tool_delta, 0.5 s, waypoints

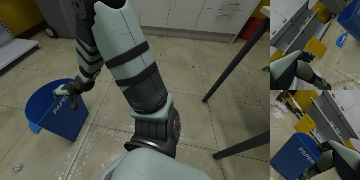R -324 460 317, -25 97 6, -94 -26 20, 81, tips 13 -10 103, 18 89 104, 3 90 105, -11 90 102. L -493 463 -102, -21 97 14, 82 25 -52, 81, tips 13 10 103, 18 -89 104, 3 -89 105, -11 -90 102. Base. Head -68 50. Camera 942, 0 77 64, 100 0 0

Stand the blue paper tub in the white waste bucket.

R501500499500500500500 L499501500500500500500 B571444533
